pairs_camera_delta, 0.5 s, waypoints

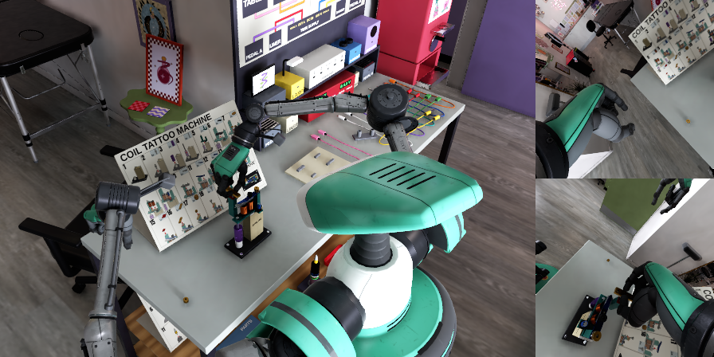R -93 42 1270, 0 80 60, -69 43 -58, 2, tips 17 34 107, 19 57 107, 7 45 65, -10 42 58, -22 41 52. L -307 124 1016, 0 77 64, 61 51 -61, 17, tips 15 -25 124, 15 -69 126, 7 -44 74, -10 -40 66, -21 -39 59. Base. Camera 1950, 0 -76 -65

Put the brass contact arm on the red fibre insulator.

R: position x=+2 y=+0 z=+6 rotation rx=-1.2 ry=+1.4 rz=+0.2 grip=-2 thumb thumb_x=+1 thumb_y=+4 thumb_z=-2 index index_x=+1 index_y=-3 index_z=-2 middle middle_x=+0 middle_y=+0 middle_z=+0 ring ring_x=+0 ring_y=+0 ring_z=+0 little little_x=+0 little_y=+0 little_z=+0 | L: position x=+0 y=+0 z=+0 grip=+1 thumb thumb_x=+0 thumb_y=-1 thumb_z=+0 index index_x=+0 index_y=+0 index_z=+0 middle middle_x=+0 middle_y=+0 middle_z=+0 ring ring_x=+0 ring_y=+0 ring_z=+0 little little_x=+0 little_y=+0 little_z=+0 | base forward=+0 left=+0 turn_left=+0.0
